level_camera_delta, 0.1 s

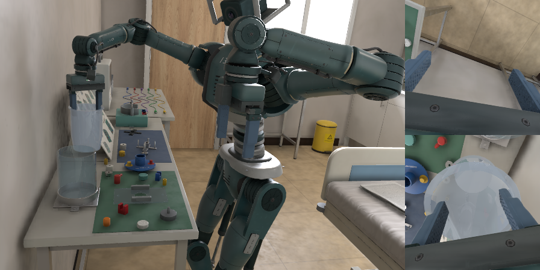R -360 302 1127, 0 100 1, -74 1 -67, 73. L 81 217 667, 0 100 -1, 36 -1 -93, 110. Base. Camera 544, 2 30 95, 100 -8 0

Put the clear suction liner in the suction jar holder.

R501453492500500500503 L500500500 B500500500
